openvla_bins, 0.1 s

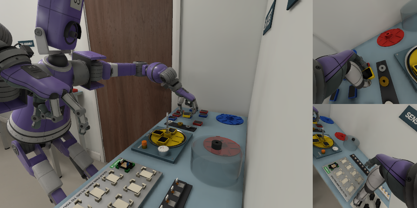R -217 48 372, 1 95 32, 99 3 -14, 96, tips 15 -12 123, 24 105 124, 6 106 125, -10 40 67. L 162 49 885, 2 95 32, -97 -6 23, 33, tips 15 -23 124, 24 -71 125, 6 -71 125, -10 -42 56. Base. Camera 1193, -2 -95 -31

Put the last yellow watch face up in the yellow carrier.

128 128 128 128 128 128 255 128 128 128 128 128 128 128 128 128 128 128 128 124 131 118 128 152 137 49 128 128 128 128 128 128 128 128 128 128 128 128 128 128 128
